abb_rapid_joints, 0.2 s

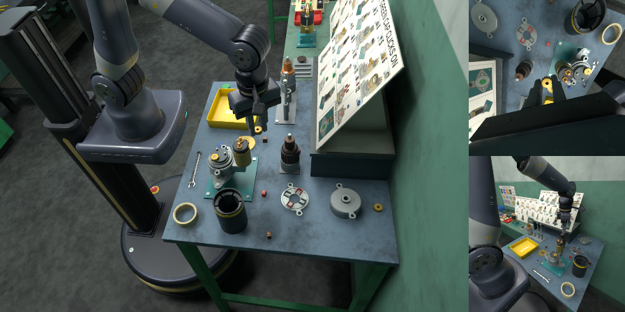R joints 14 25 93 0 62 43, 457 -101 214, -1 0 -100, -84 -54 1, 21. Torso joints 529. Base. Camera 582 -656 793, -22 61 -76, 97 17 -14
MoveAbsJ [14.2,25.5,93.1,-0.4,62.0,43.5], vmax, fine, tool0;
g_MoveTo 20.9;
Set_torso [529.3];
Set_base [0.0,0.0,0.0];

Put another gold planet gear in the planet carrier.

MoveAbsJ [14.1,25.5,93.2,-0.6,61.6,43.7], vmax, fine, tool0;
g_MoveTo 14.9;
Set_base [-48.3,2.3,0.0];
